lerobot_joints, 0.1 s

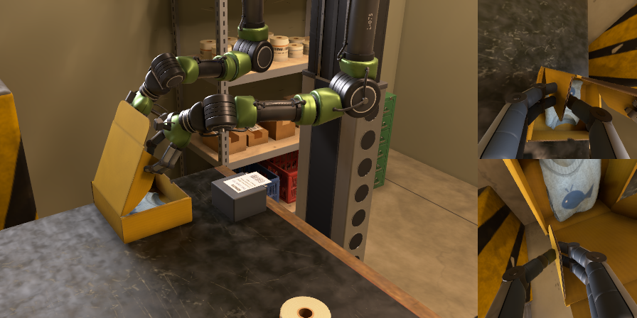R joints -12 -9 109 -38 -81 -52, 528 -198 1039, 64 11 -76, 13 96 24, 0, tips 0 -8 144, 12 6 146, -12 6 146. L joints -18 -7 101 54 -48 81, 534 -5 1040, 59 -24 -77, 2 -95 31, 0, tips 0 8 144, 12 -7 146, -12 -7 145. Torso joints 840. Base. Camera 990 1053 1612, -51 -74 -44, -82 57 0
{"right_j1.pos": -12.2, "right_j2.pos": -9.4, "right_j3.pos": 109.1, "right_j4.pos": -38.3, "right_j5.pos": -80.9, "right_j6.pos": -52.1, "right_grip.pos": 0, "right_thumb_x.pos": 0.0, "right_thumb_y.pos": -8.3, "right_thumb_z.pos": 144.4, "right_index_x.pos": 11.5, "right_index_y.pos": 5.6, "right_index_z.pos": 146.4, "right_middle_x.pos": -11.5, "right_middle_y.pos": 6.2, "right_middle_z.pos": 145.7, "left_j1.pos": -18.2, "left_j2.pos": -7.0, "left_j3.pos": 100.9, "left_j4.pos": 54.2, "left_j5.pos": -48.4, "left_j6.pos": 80.8, "left_grip.pos": 0, "left_thumb_x.pos": 0.0, "left_thumb_y.pos": 7.9, "left_thumb_z.pos": 144.2, "left_index_x.pos": 11.5, "left_index_y.pos": -7.3, "left_index_z.pos": 145.9, "left_middle_x.pos": -11.5, "left_middle_y.pos": -7.1, "left_middle_z.pos": 145.4, "t1.pos": 839.7, "forward.pos": 0.0, "left.pos": 0.0, "turn_left.pos": 0.0}

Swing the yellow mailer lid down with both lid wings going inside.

{"right_j1.pos": -12.4, "right_j2.pos": -9.7, "right_j3.pos": 108.9, "right_j4.pos": -38.6, "right_j5.pos": -80.1, "right_j6.pos": -51.9, "right_grip.pos": 0, "right_thumb_x.pos": 0.0, "right_thumb_y.pos": 11.1, "right_thumb_z.pos": 133.6, "right_index_x.pos": 11.5, "right_index_y.pos": -10.7, "right_index_z.pos": 138.1, "right_middle_x.pos": -11.5, "right_middle_y.pos": -6.8, "right_middle_z.pos": 139.5, "left_j1.pos": -18.3, "left_j2.pos": -7.1, "left_j3.pos": 100.3, "left_j4.pos": 55.1, "left_j5.pos": -47.8, "left_j6.pos": 79.7, "left_grip.pos": 0, "left_thumb_x.pos": 0.0, "left_thumb_y.pos": -10.2, "left_thumb_z.pos": 133.9, "left_index_x.pos": 11.5, "left_index_y.pos": 8.6, "left_index_z.pos": 138.9, "left_middle_x.pos": -11.5, "left_middle_y.pos": 7.0, "left_middle_z.pos": 139.3, "t1.pos": 839.5, "forward.pos": 0.0, "left.pos": 0.0, "turn_left.pos": 0.0}
